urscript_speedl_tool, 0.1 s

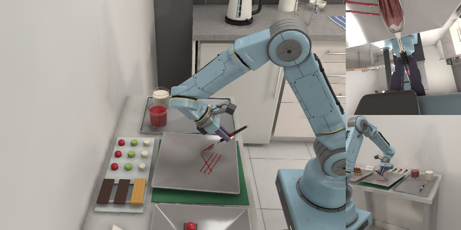R 160 633 765, 70 71 -8, 12 0 99, 9. Camera 728, -1 58 82, 100 2 0

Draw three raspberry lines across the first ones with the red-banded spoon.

speedl(in_tool([-0.036, 0.030, 0.018, 0.02, -0.22, -0.02]), a=5)
rq_move(254)
